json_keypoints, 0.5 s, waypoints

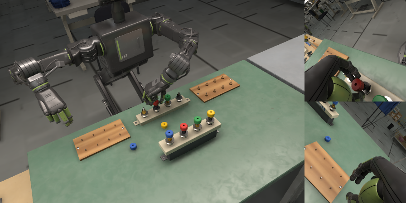R 401 -465 147, -1 0 -100, 99 15 -1, 25, tips 15 27 125, 23 66 125, 6 67 125, -10 41 66, -21 38 59. L 476 -104 80, -1 1 -100, 59 81 0, 27, tips 16 -26 124, 24 -69 125, 6 -68 125, -10 -41 56, -22 -41 51. Base. Camera 1113 -468 743, -65 35 -67, 55 83 -10
{"right": {"points": [401.9, -464.4, 267.0, 378.6, -467.8, 147.3, 422.9, -461.3, 146.8], "thumb": [14.9, 27.1, 124.5], "index": [23.4, 66.4, 125.4], "middle": [6.3, 67.3, 125.4], "ring": [-9.7, 40.5, 66.1], "little": [-21.1, 38.5, 59.0]}, "left": {"points": [476.9, -105.2, 199.6, 489.9, -85.1, 79.6, 462.1, -123.4, 79.5], "thumb": [16.0, -26.1, 124.5], "index": [24.0, -68.5, 125.3], "middle": [6.5, -68.3, 125.0], "ring": [-9.9, -41.4, 56.2], "little": [-22.1, -40.8, 51.0]}, "base": [0.0, 0.0, 0.000]}

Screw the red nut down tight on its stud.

{"right": {"points": [401.7, -463.8, 267.3, 378.5, -467.3, 147.6, 422.7, -460.7, 147.1], "thumb": [14.8, 27.2, 124.5], "index": [23.4, 66.3, 125.4], "middle": [6.3, 68.1, 125.4], "ring": [-9.7, 40.5, 66.0], "little": [-20.9, 38.5, 59.1]}, "left": {"points": [475.0, -103.4, 199.9, 466.5, -76.2, 80.1, 482.9, -128.9, 79.7], "thumb": [15.3, -21.7, 124.5], "index": [23.9, -71.5, 125.3], "middle": [6.4, -71.1, 124.9], "ring": [-9.8, -40.3, 63.1], "little": [-21.1, -38.8, 58.3]}, "base": [-0.1, 0.1, 0.000]}
